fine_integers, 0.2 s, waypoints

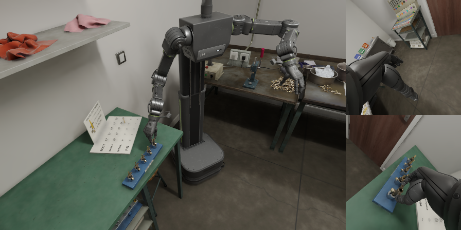R 303 -494 88, 1 -2 -100, 61 -79 2, 17, tips 12 19 104, 13 60 106, 6 37 55, -9 35 48, -18 35 44. L 524 221 316, 0 0 -100, -100 0 0, 81, tips 13 10 103, 18 -89 104, 3 -90 105, -11 -90 102, -24 -88 86. Base. Camera 1047 -675 880, -71 30 -64, 44 90 -6
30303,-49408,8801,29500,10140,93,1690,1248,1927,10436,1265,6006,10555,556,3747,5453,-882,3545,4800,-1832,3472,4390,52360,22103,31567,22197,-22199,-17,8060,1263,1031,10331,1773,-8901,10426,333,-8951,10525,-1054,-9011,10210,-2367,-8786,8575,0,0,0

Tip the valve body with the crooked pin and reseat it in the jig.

30308,-49391,8898,29501,10144,84,146,1319,2673,10298,1330,5267,10388,558,3756,5455,-896,3557,4771,-1804,3478,4399,52348,22103,31575,22201,-22200,-5,8060,1263,1031,10331,1773,-8901,10426,333,-8951,10525,-1055,-9011,10210,-2367,-8786,8575,7,7,5
